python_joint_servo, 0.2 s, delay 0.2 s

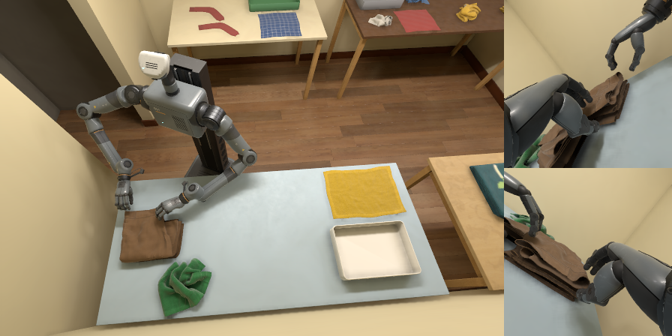R joints 46 69 -87 105 -63 -34 139, 567 -102 72, 58 30 -76, 67 35 65, 41, tips 17 18 123, 26 76 124, 6 76 125, -15 76 121. L joints -1 42 -33 103 -71 2 105, 534 87 54, 54 -38 -75, -62 43 -66, 40, tips 17 -19 124, 26 -75 125, 6 -75 125, -15 -75 121. Torso joints 648. Base. Camera 720 690 1329, -43 -18 -88, -37 93 0
right.servo_j([0.809, 1.198, -1.523, 1.836, -1.095, -0.601, 2.422])
right.gripper.move(0.041)
right.move_thumb(0.017, 0.018, 0.123)
right.move_index(0.026, 0.076, 0.124)
right.move_middle(0.006, 0.076, 0.125)
right.move_ring(-0.015, 0.076, 0.121)
left.servo_j([-0.020, 0.733, -0.569, 1.799, -1.233, 0.034, 1.824])
left.gripper.move(0.040)
left.move_thumb(0.017, -0.019, 0.124)
left.move_index(0.026, -0.075, 0.125)
left.move_middle(0.006, -0.075, 0.125)
left.move_ring(-0.015, -0.075, 0.121)
torso.move(0.648)
base.move(0.000, 0.000, 0.000)

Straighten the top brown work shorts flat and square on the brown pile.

right.servo_j([0.809, 1.197, -1.522, 1.835, -1.096, -0.600, 2.423])
right.move_thumb(0.017, 0.019, 0.123)
right.move_index(0.026, 0.075, 0.124)
left.servo_j([0.030, 0.706, -0.601, 1.760, -1.233, 0.026, 1.827])
left.gripper.move(0.039)
left.move_ring(-0.015, -0.074, 0.121)
